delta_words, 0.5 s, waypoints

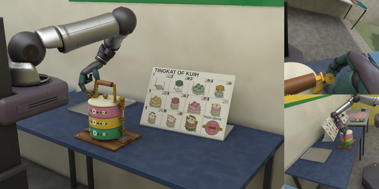R -241 449 1513, 4 98 -18, -98 0 -18, 21, tips 16 29 124, 24 64 126, 7 64 125, -10 41 57, -21 40 52. Base. Camera 659, 0 30 95, 100 1 0

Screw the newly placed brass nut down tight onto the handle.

R right 1 up 1 cw 23 tipleft 1 close 15t501511497i499493498m500494498r499502498l500501499 B500500500
